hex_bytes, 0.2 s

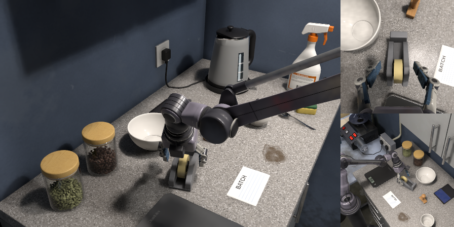R 36 580 703, 11 90 41, 97 -1 -24, 83. Camera 636, 0 53 85, 100 0 0

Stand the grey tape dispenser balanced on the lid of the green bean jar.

8017F593C80080080037A
